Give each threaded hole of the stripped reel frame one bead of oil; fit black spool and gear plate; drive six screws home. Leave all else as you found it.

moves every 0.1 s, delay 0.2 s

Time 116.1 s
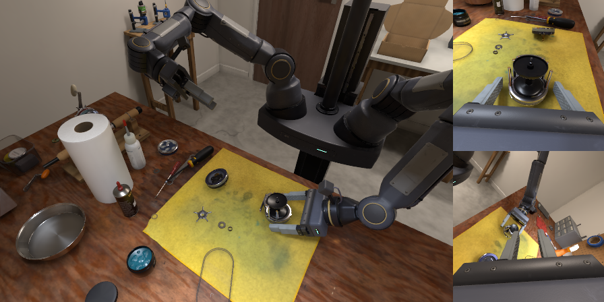C544 R491587380580530448492419441033e475565482 L532648343420551533540502592093e621557350

R493493508474489519500e505492499
R493492508473489519500e505493499
R492491509472489519500e505493499
R492492510472488519500e505492499
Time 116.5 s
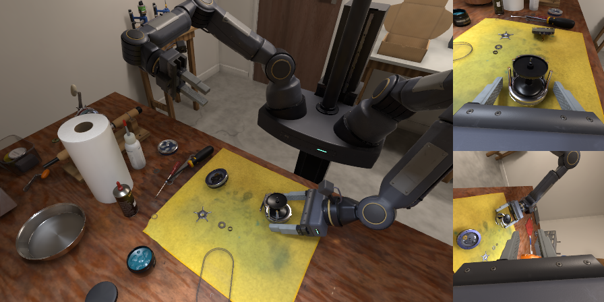C544 R487584383579532448523405476033e477561483 L532648343421551533540502592093e621557350

R493491509473488519500e505492498
R493490509473489520500e505492499
R494490509473489519500e506493500
R494490510473488519500e505493499
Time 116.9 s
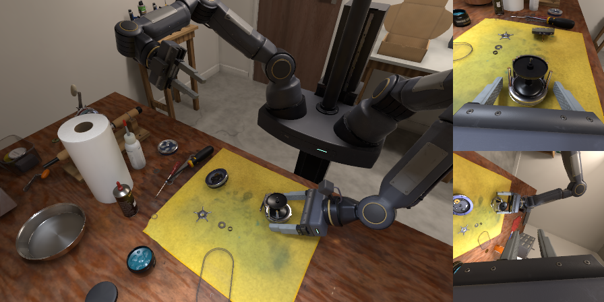C544 R483581387579533449549415520033e480557483 L532648343421551533540502592093e621557350

R495490510474489518500e505493499
R495489509475489517500e505494500
R495490509476489517500e504495499
R496490509477490517500e505494499
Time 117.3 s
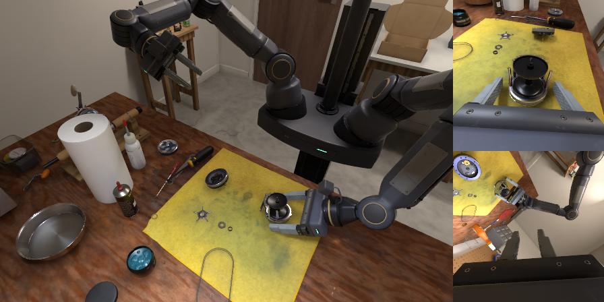C544 R480577391578534448562447558033e482554483 L532648343421551533540502592093e621557350

R496491509478491516500e505494500
R497490508480491515500e504495500
R498490508481491514500e503496499
R498492507482492513500e504496499
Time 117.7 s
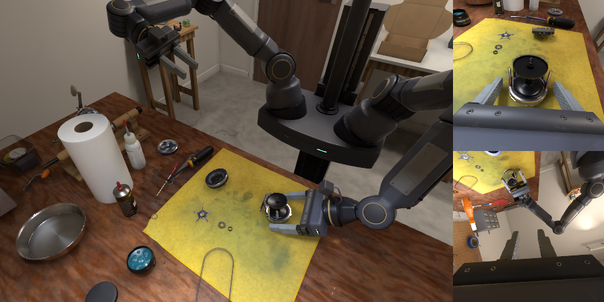C544 R478573394577536448560486579033e485551483 L532648343421551533540502592093e621557350

R498493507484493511500e503497499
R499492507486493510500e502497499
R499493506488494509500e502498499
R500494505489495508500e502498499
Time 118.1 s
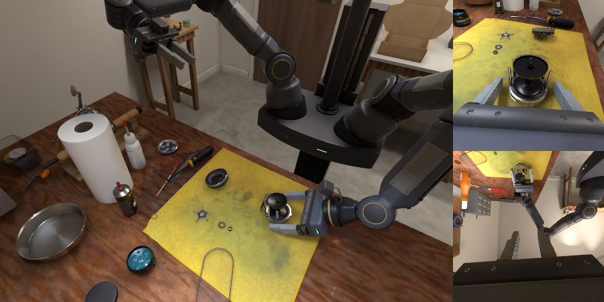C544 R476570397577536448550517585033e487549483 L532648343421551533540502592093e621557350

R500496504491496507500e501499499
R500496503493497505500e501499499
R501497503495498503500
R501498502497498502500
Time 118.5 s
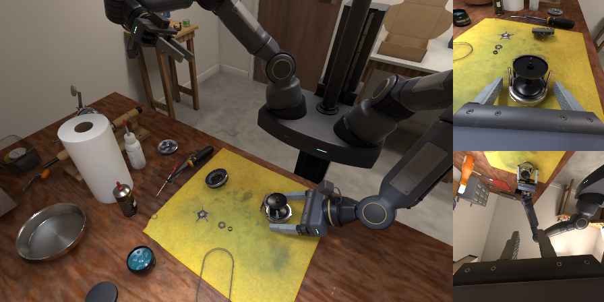C544 R476568399576537448541535584033e488548484 L532648343421551533540502592093e621557350

hold
hold
hold
hold
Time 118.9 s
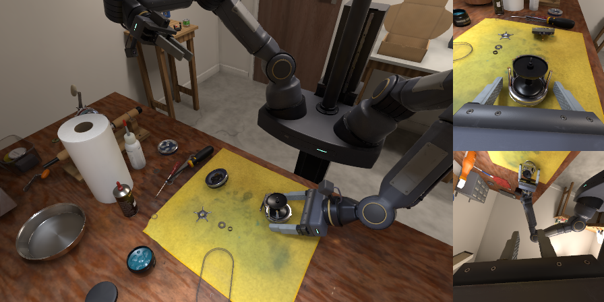C544 R476567399577537448538539584033e488548483 L532648343421551533540502592093e621557350

hold
R502499501
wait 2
R502499501500500500540 L516489494
R502499501500500500540 L529478488
R502499501500500501540 L530466489
R501499500500500501540 L520458493500501501500
R501499500500500500540 L508452498
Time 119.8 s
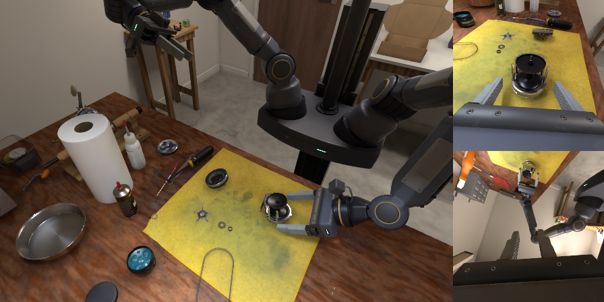C544 R476567399577537448538539584033e488547484 L538643340420551533540502592093e625553352

R501500501500500500540 L498450502497502500500
R501500501500500500540 L491458507490506499500
R501499501500501500540 L488469510484510499500
R501499500500500500540 L486481510480512500500
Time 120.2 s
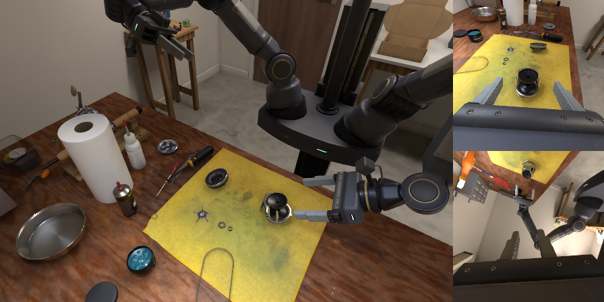C544 R476567399577538448538539584033e488547484 L543624339421551533541504591093e631543362

R501499501500500500540 L485489510477513500500
R501500501500500500528 L485496511477513499500
R501499501 L486499512477514499500
L486501513477516498500
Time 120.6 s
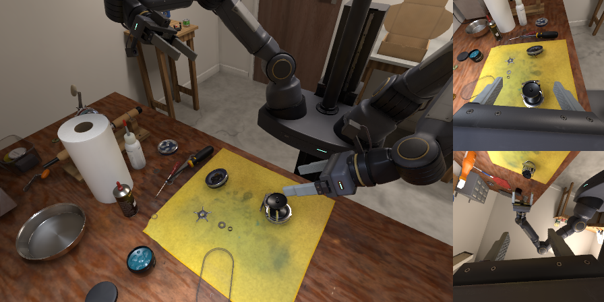C544 R476567399577537448538539584073e488547484 L536615343427561530556528578093e629537369

L485501512477517497500
L485502512478518497500
L486502511479518497497
L486501511479519496497
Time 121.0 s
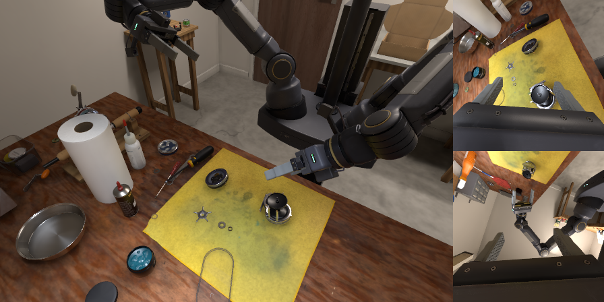C544 R476567399577537448538539584090e488547484 L530615348435573523572549549093e625535373

L485501512480520496497
L486501512481520495500
L487501511482520495500
L486501511482521494500
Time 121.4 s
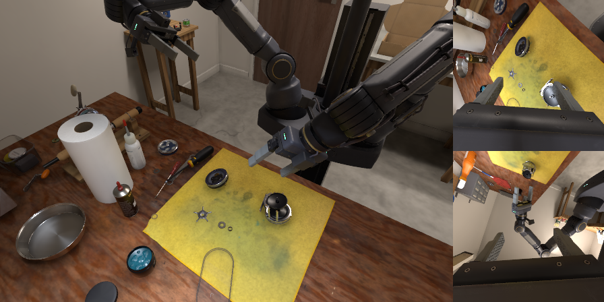C544 R476567399577537448538539584090e488547484 L523616353445582516584554510090e618534376

L486501511483522494500
L486501512484522493500
L487501512485522493500
L487501511486523492500
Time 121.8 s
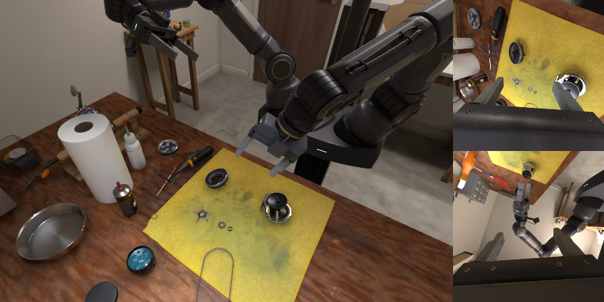C544 R476567399577537448538539584090e488547484 L516616357457590508585543469090e609534379

L487501511486523492500
L486501511487523492500
L486500512488524491500
L486500512489525490500
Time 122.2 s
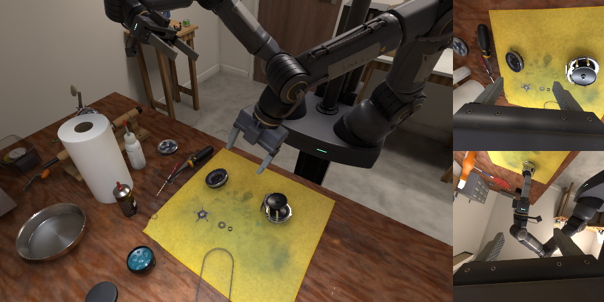C544 R476567399577537448538539584090e488547484 L510617362470595501572523434090e599536383

L487500512490524489500
L487501511491524489500
L487501511492524489497
L487504511494523489500
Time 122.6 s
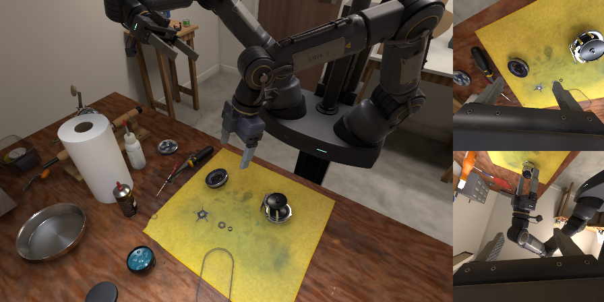C544 R476567399577537448538539584090e488547484 L503617367483598493545501411090e588541386

L486509511495521490500
L486522510496515493497
L486532509497510496500
L492524505
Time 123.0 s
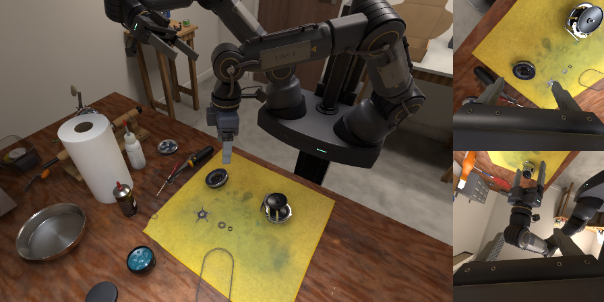C544 R476567399577537448538539584090e488547484 L497620371496599487511487401087e576549389

L498509501
L502499500500500500500
hold
hold
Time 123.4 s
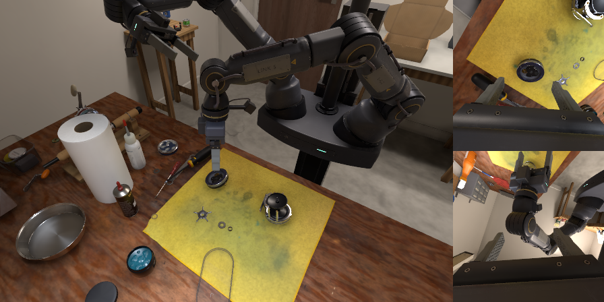C544 R475567399577537448538539584090e488547484 L492629374499599484501484401087e570555391

L500514497
L500528493
L500532491500500499500
L501528493
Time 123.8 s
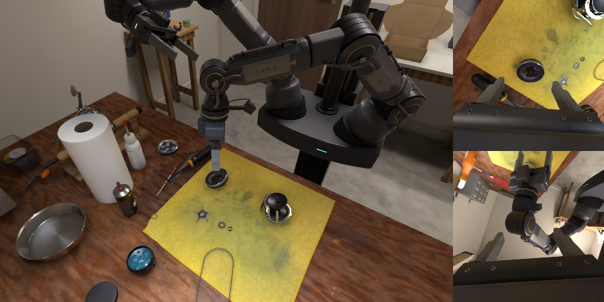C544 R476567399577537448538539584090e488547484 L492631373499599484501484401087e569556391

L501523496
L502519497
L502511498
hold
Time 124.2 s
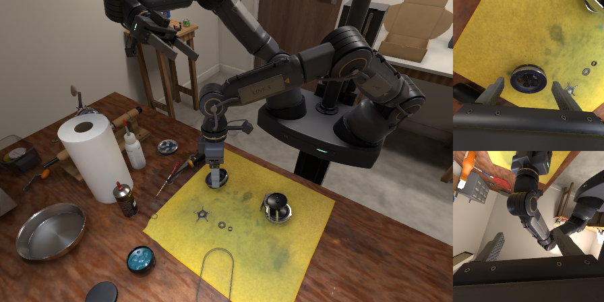C544 R476567399577537448538539584090e488547484 L492644370500599485501485401087e566561389

hold
hold
hold
L501499500500500500493
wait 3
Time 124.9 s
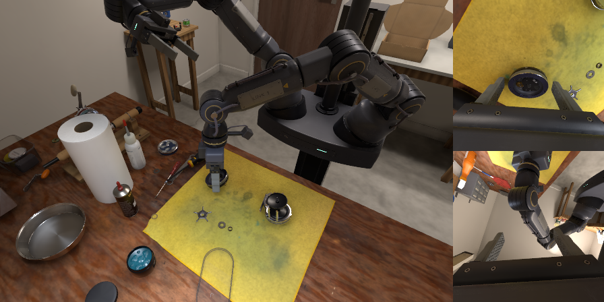C544 R476567399577537448538539584090e488547484 L492647370500599485501485401087e565562388

hold
L501499501500500500493
hold
L502499501500500500493
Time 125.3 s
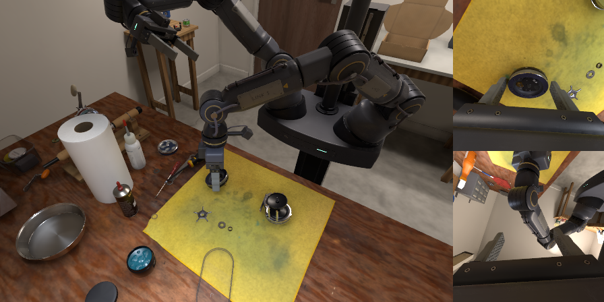C544 R476567399577537448538539584090e488547484 L492647370501599485501485401074e565562388

L502499500
L501499500500500500493
hold
hold
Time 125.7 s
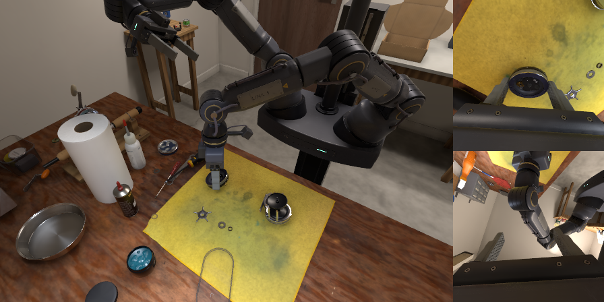C544 R476567399577537448538539584090e488547484 L492647370501599485501485401069e565562388

L502499500500500500504
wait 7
L502499500
hold
hold
hold
L503486502
L504471503
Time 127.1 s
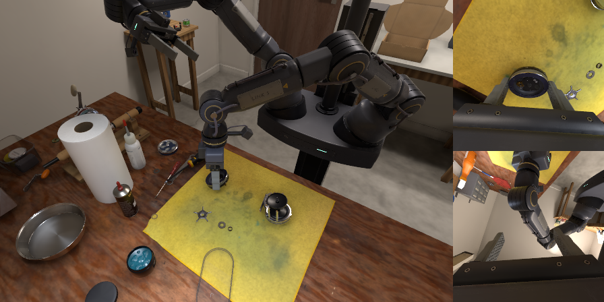C544 R476567399577537448538539584090e488547484 L492647370501599485501485401069e565563388

L508459500501498501500
L512454496502496502500
L513461495506490504500
R504500499 L512472497509485506500
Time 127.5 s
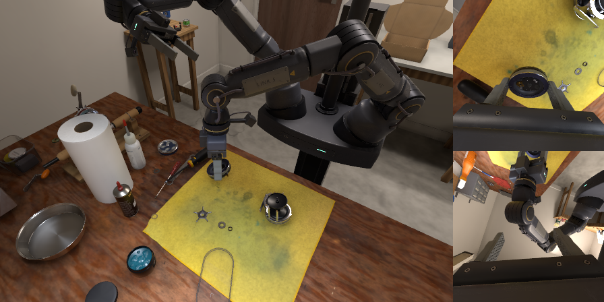C544 R476567399577537448538539584090e488547484 L494634370500599486503486401069e569558389

R512504493 L510482499511482508500
R521509487 L509485501512480509500
R526511484 L510487500513479508500
R526511484 L509488500513479508500
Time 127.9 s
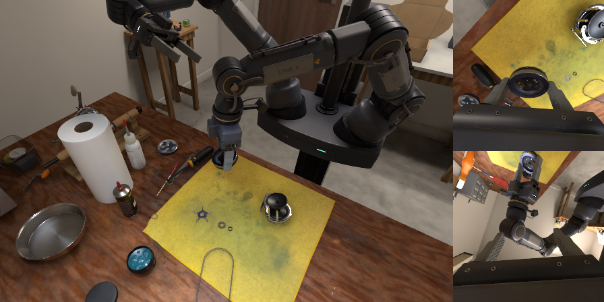C544 R478568397577537448538539584090e489547484 L498623369492600498526500403069e578550385

R525510484 L508488501513479509500
R525511484 L508488501513478509500
R526511484 L509489500513478509500
R526511485 L508489500514478509500
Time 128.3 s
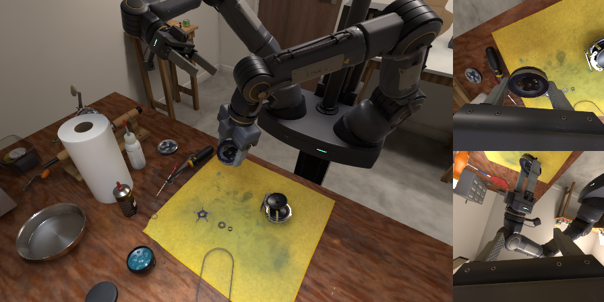C544 R489574390577537448538539584090e491545483 L501619369478597513553523419069e588545380

R525510485 L508489500516479507500
R525510484 L509490500519480505500
R525511484 L509490501520481504500
R525511484 L509489501521481503500
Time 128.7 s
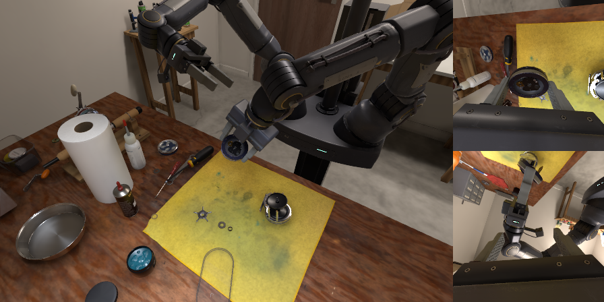C544 R499579383577537448538539584090e492544482 L504614369461589524572546447069e599540377

R525511485 L509489501521482502500
R524510486 L509490500522483502500
R515506491 L509489500522484501500
L510489500523485500500
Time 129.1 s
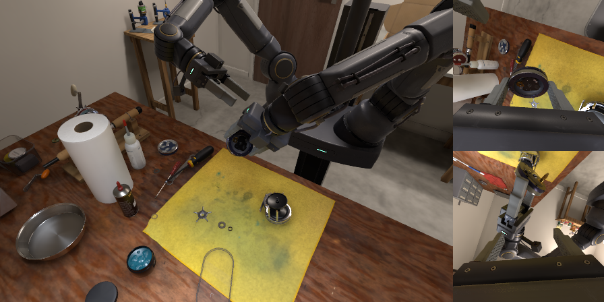C544 R510584376577537448538539584090e492544479 L508610369449577538579559486069e607539372

R501499501 L509489501524486500500
L509489501525486499500
L510488501525487498500
L510488500525489498500
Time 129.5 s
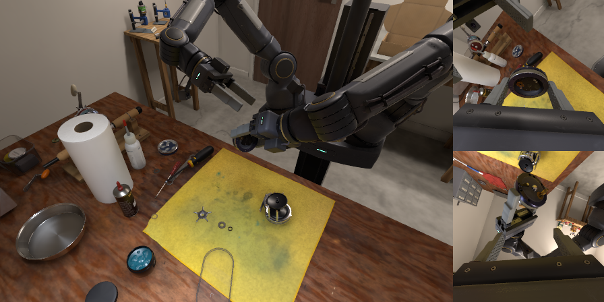C544 R512585374577537448538539584090e491544478 L511606369438561549578557526069e614540368

L510489500526490497500
L509489500527491496500
L509488501527492496500
L510488500527493496500
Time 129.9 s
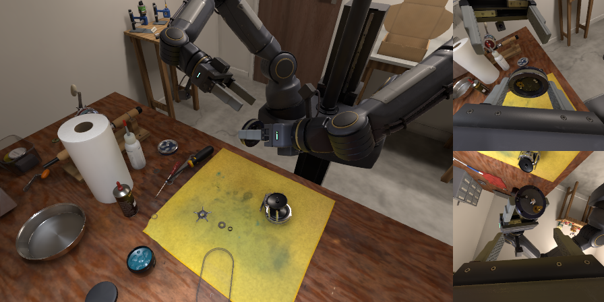C544 R512585374577537448538539584090e491544478 L515601369432543559573537558069e619542365

L511488499527495495500
L510489499527496495500
L510488500527497495500
L510488500527498495500
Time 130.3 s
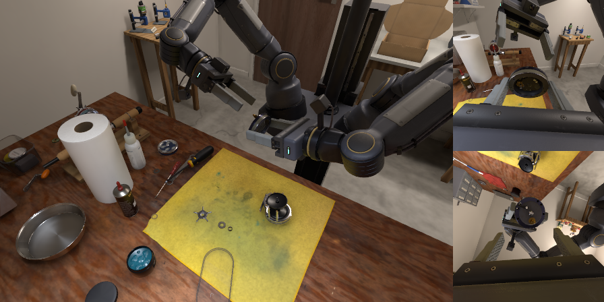C544 R512585374577537448538539584090e491544478 L519596368428523565568504573069e622544361

L511488500527500494500
L510489499526501494500
L507493499516501497500
L503497500
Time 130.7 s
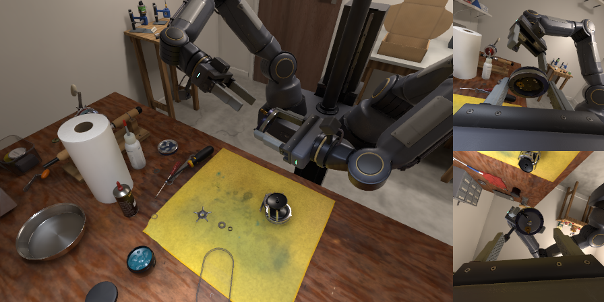C544 R512585374577537448538539584090e491544478 L523592368428502569565469569069e624547358

hold
hold
L501499501500500500500
hold
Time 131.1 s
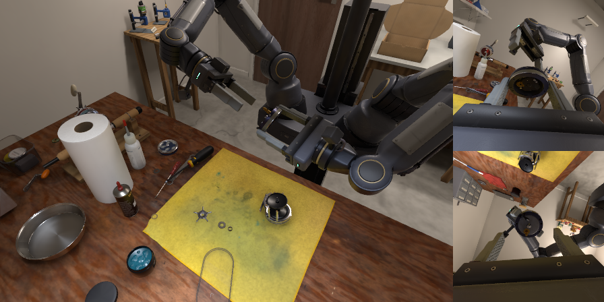C544 R512585374577537448538539584090e491544478 L524591368428497569565462566069e625549356

R507502497
R517506490500499501500
R524509486501499501500
R524510485
R521509488
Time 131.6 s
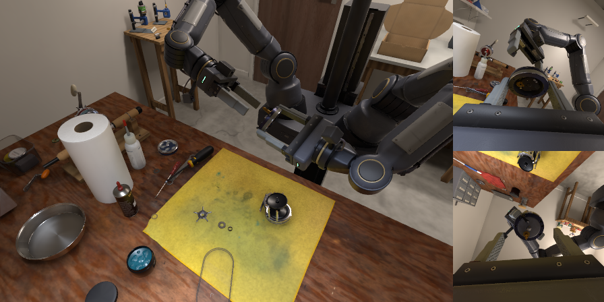C544 R517587371577538448537539584090e491544476 L524591368428497569565461566069e625549356

R518507490
R512505494
R505502497
R502500500
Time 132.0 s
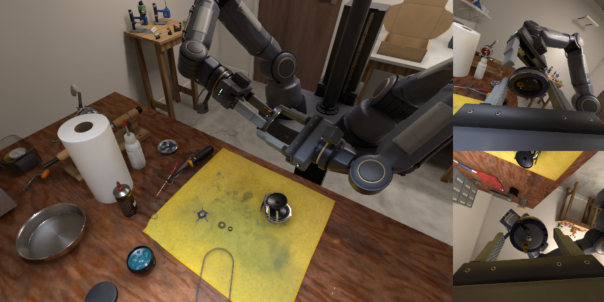C544 R525591366577539449537538585090e489546471 L524591368428497569565461566069e625549356

hold
hold
R500499501500499500460
R500499501500499500460
R501499501500500500460
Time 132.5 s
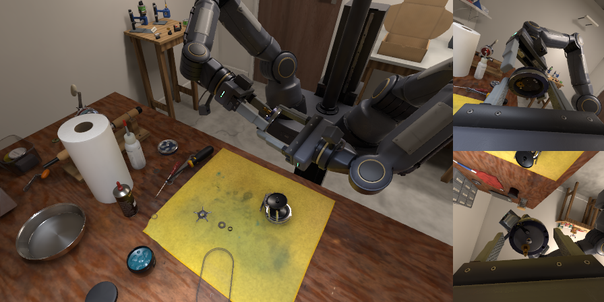C544 R526591366577539449537539584090e489546471 L524591368428497569565461566069e625549356

hold
hold
hold
R501500501500500501460
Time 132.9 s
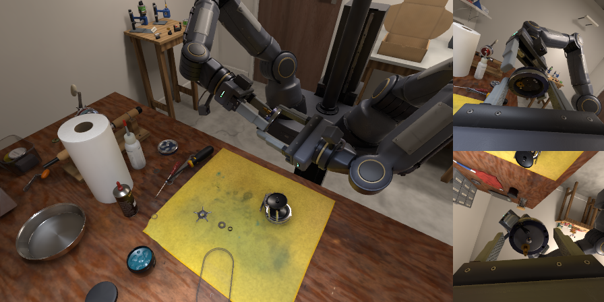C544 R526591366577539449537538585090e489546470 L524591368428497569565461566069e625549356

R501499501500500501460
R501499501500500500490
R501499501500500500490
R501500500500500500490
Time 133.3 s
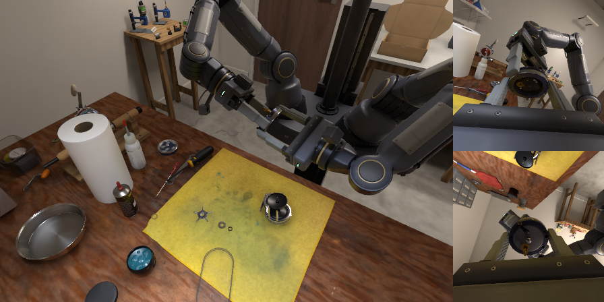C544 R526591366577539449537539585069e489546471 L524591367428496569565462566069e625549356

hold
hold
R500499501
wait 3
L501499501500500500524
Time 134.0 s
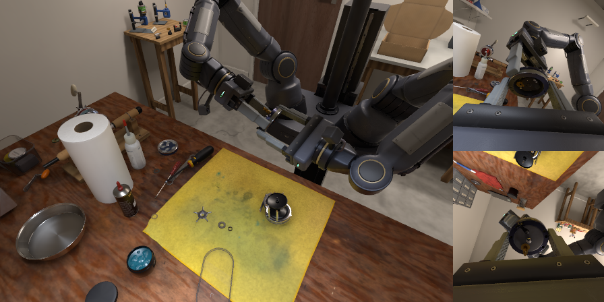C544 R525591366577539449537538585069e489546470 L524591367428497569565461566069e625549356

hold
hold
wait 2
L501500501
hold
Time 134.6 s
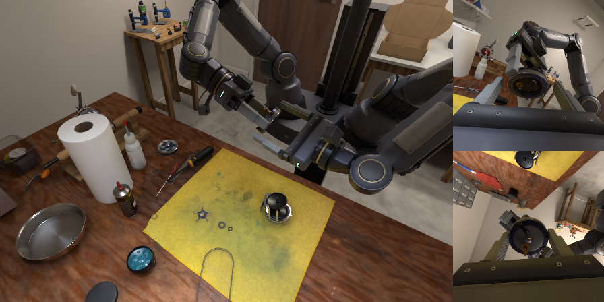C544 R525591366577539449537538585069e489546470 L524591368428497569565461566093e625548356

hold
L509500492
L525501478
L535507467496498499500
L535517465491496497500
L529527469485493495500
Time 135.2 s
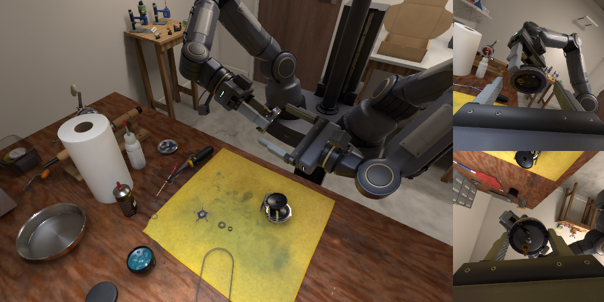C544 R525591366577539449537538585069e489546470 L528591363428497569565461566093e627549356

L523536472479491493500
L518541476476490492500
L516542477475491491500
R500503498502499505500 L515543479477492490500
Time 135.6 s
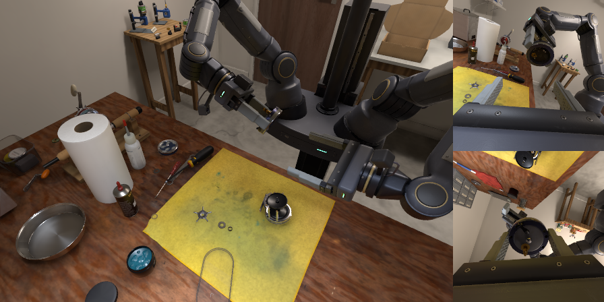C544 R525591366577539449537538585069e489546470 L541602349422516560555472579093e634547357

R498509493507498515500 L512544482479493491500
R496513490510497522500 L506542487484495493500
R495514488511497524500 L501539494490497495500
R494515489511497524500 L495534500495499497500
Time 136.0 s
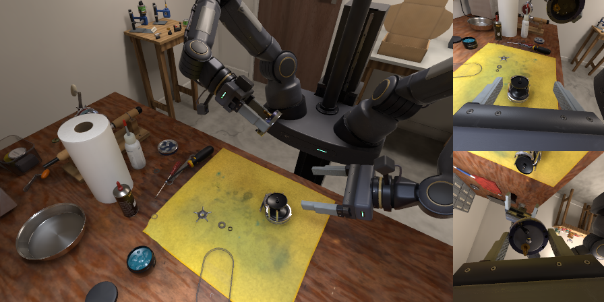C544 R525593364573549453531538587069e491545467 L547621340419543540543495590093e635545360

R493513489511497524500 L492531503
R493512490512497523500 L493523504
R494512490513496523500 L497511503
R494512490513496523500
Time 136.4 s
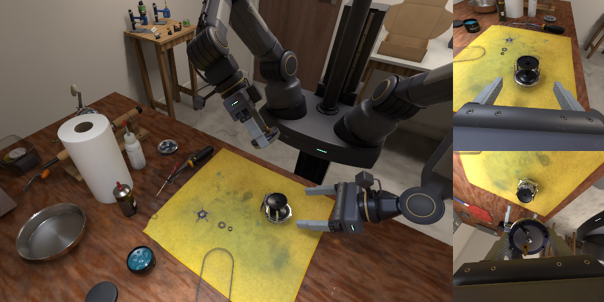C544 R522600359552578467514531594069e497541456 L545637338421551534540502591093e632550355

R493511490513495523500
R494508493510496517500
R498503497505498509500
R500500501
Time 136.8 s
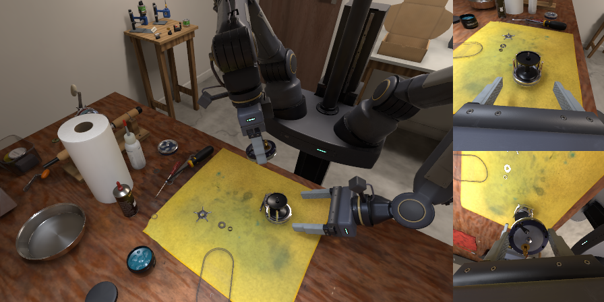C544 R519605354523596486500514599069e505542440 L545640339421551534540502591093e631551353

hold
hold
hold
hold
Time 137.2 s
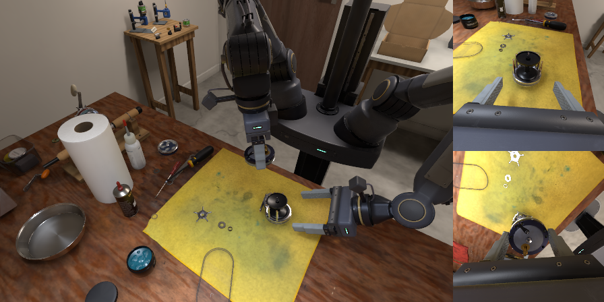C544 R518606353516598491498509600069e507543437 L545640339421551534540502591093e631551353

R499499502 L499500502
hold
L499499502
hold
L500499501
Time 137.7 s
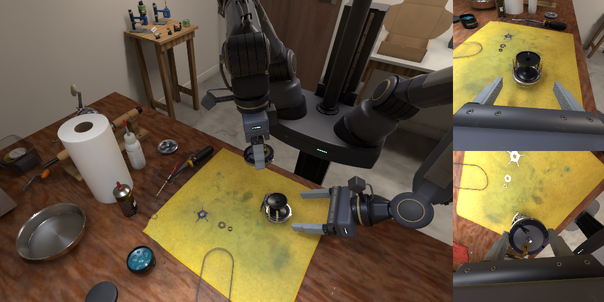C544 R518606353516598491498509600069e507543437 L544640339421551534540502591093e631552353

L499500501
L492505503
L484510505
L481512507
R501501500 L481511508
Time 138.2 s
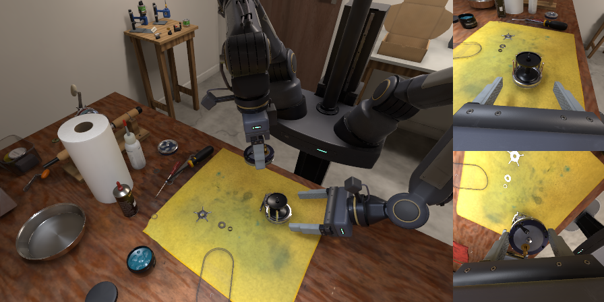C544 R518606353516598491498509600069e507543437 L542641339421551534540502591093e630552353

R508509496 L481511509
R516519491 L483510508
R519523488500500499500 L491506505
R518523489 L497502503
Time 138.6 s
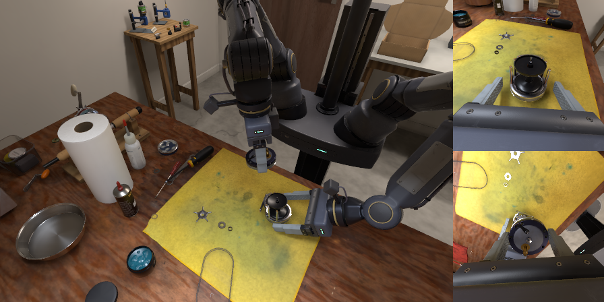C544 R520609351516598491498509600069e507543436 L533647342421551534540502591093e625557349

R515521491
R512519493
R510518495
R508515496500500500500
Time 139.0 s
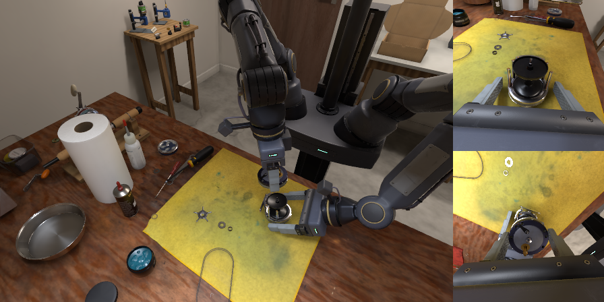C544 R527619347517598492498509600069e509547429 L532648343421551534540502591093e623558348

R504509499
R501502500
hold
hold
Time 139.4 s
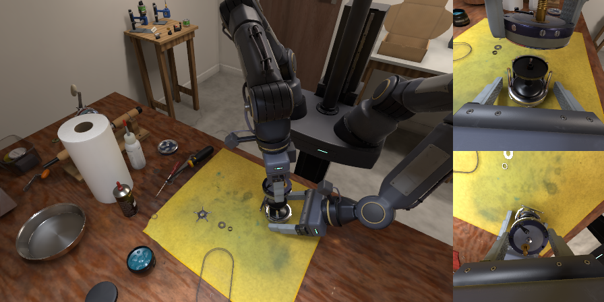C544 R530625345517598492498509600069e509549426 L532648343421551534540502591093e623558349

hold
hold
hold
R500498502
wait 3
L500499501500500500460
L500499501500500500460
L500499501500500500460
hold
hold
L500499501499500500460
